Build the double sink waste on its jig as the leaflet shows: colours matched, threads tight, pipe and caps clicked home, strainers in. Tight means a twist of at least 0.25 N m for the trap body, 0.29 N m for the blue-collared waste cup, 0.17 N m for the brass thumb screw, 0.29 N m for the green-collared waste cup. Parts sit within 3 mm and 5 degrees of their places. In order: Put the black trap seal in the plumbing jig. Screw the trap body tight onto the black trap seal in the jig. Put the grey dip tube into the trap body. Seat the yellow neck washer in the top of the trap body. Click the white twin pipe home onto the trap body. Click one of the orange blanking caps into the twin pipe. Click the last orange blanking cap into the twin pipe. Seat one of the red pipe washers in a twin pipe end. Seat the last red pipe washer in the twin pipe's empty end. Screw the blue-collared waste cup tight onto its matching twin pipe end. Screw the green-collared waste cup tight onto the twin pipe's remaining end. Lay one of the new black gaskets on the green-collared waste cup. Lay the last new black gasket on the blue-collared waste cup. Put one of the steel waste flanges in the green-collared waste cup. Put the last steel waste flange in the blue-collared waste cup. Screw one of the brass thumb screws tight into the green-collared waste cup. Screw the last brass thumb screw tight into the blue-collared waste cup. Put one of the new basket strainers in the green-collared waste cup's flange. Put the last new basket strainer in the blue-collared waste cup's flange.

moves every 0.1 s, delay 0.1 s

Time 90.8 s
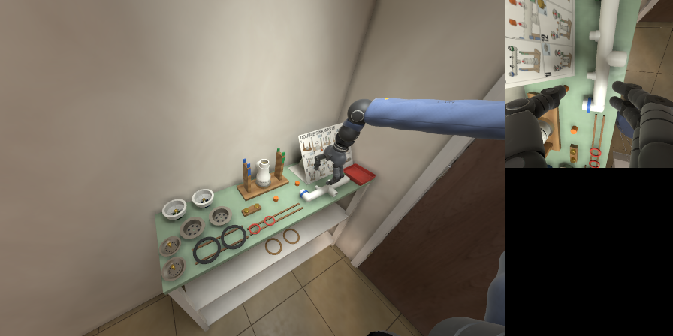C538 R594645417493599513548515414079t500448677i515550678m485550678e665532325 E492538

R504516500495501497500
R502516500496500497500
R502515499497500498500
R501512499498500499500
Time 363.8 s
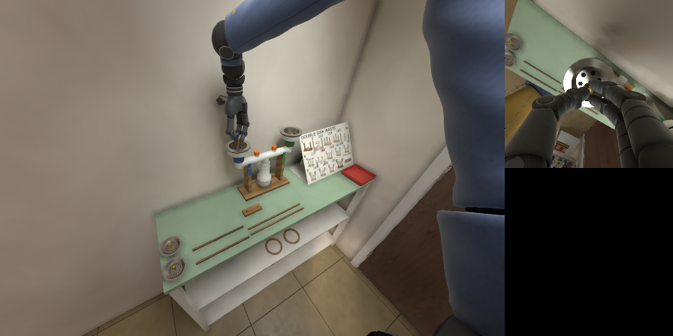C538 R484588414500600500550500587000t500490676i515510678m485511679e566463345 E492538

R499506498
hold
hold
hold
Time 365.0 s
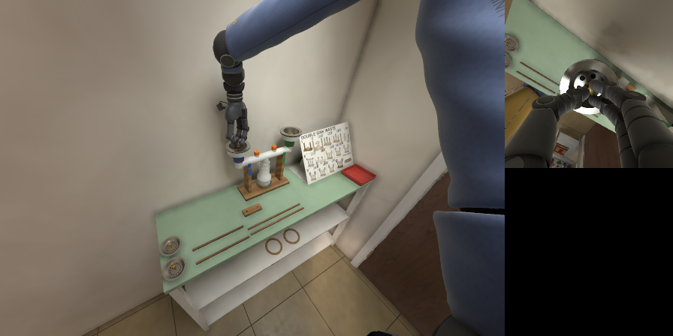C538 R484592414500600500550500587000t500490676i515510678m485511679e566465347 E492538

R498503498
R498503498
R498503499
R499504499
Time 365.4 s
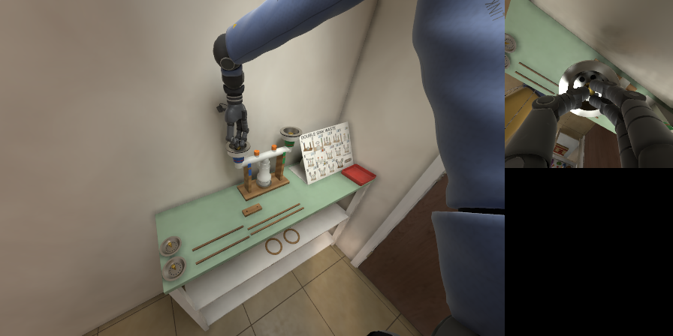C538 R483594414500600500550500587000t500491676i515511678m485511679e566466348 E492538

R499498498
hold
hold
hold
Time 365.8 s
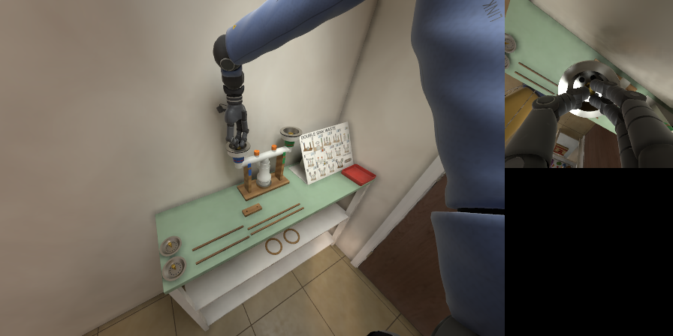C538 R483594414500600500550500587000t500491676i515511678m485511679e566466348 E492538

hold
hold
R499499499500517500500t500512495i500491496m500488495
R499499499500536500500
R499499499500546501500t500512494
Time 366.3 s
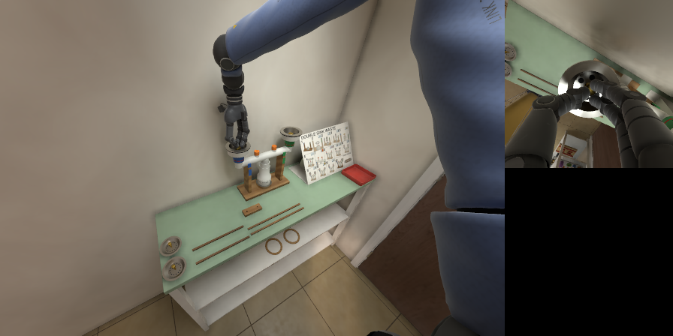C538 R483594414500600500571500571000t500491676i515511678m485511679e568468350 E492538

R499499499500550501500
R499499499500551500500
R499499500500551500500e504517511
R499499499500551500500
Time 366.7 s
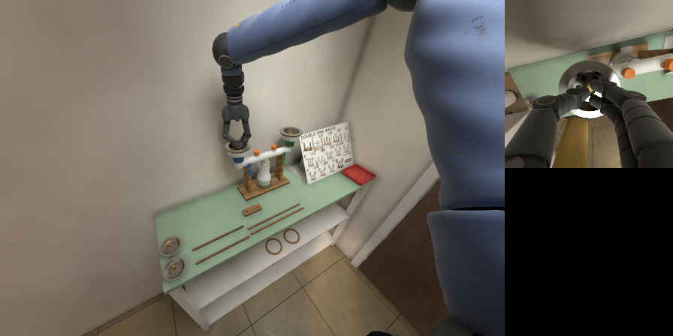C538 R483594414500600500600500503000t500490676i515511678m485511679e572475354 E492538

R499499499500550500500
R499499500500549500500
R500499499500549500500e504516510
R500499499500550500500
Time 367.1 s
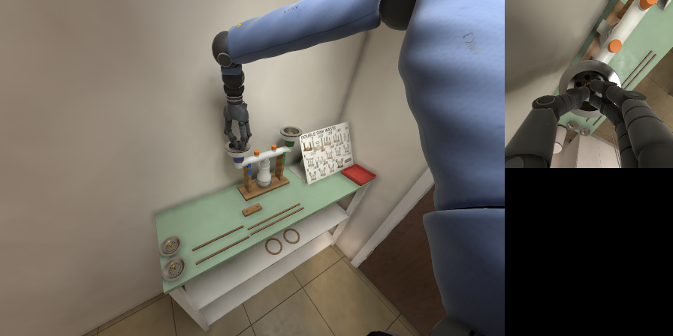C538 R483594414500600500575500434000t500490676i515511678m485511679e575482358 E492538

R500499499500549500500
R500499499500549500500e503515508
R500499499500549500500
R500499499500549500500
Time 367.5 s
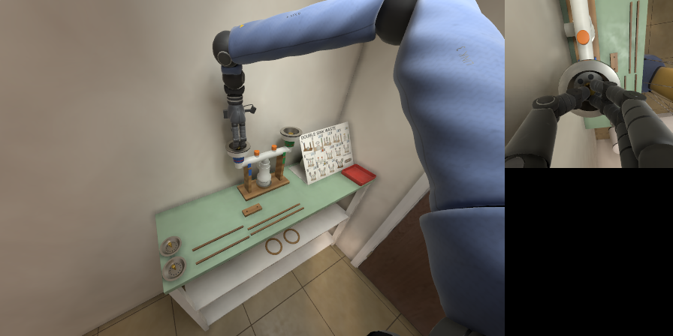C538 R484594414500600500511500401000t500490676i515511678m485511679e578488361 E492538

R500499499500549500500e503515507
R500499498500550500500
R500499498500549500500e502513506
R500499498499546500500
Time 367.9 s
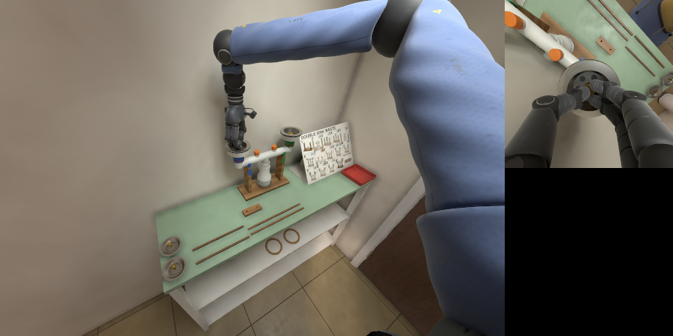C538 R484594414500600500441500419000t500491676i515511678m485511679e580494364 E492538

R500499498499544500500e498499500
R500499498500545500500e497495498
R500499497500547499500
R500499497500548500500e499504502
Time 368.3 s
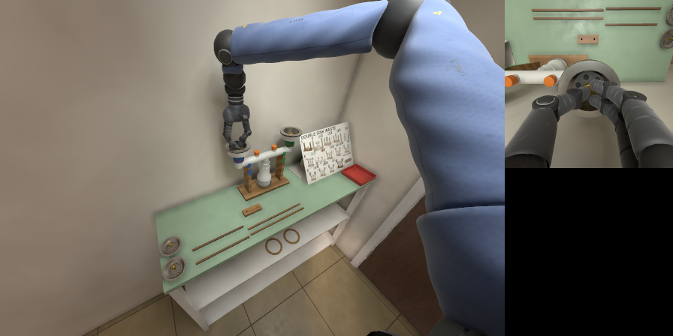C538 R484594414500600500403500475000t500491676i515511678m485511679e580494364 E492538

R499499498500547500500e497496499
R499499497500545500500
R499499498499543500500e499507504
R499499498499543500500e498504502
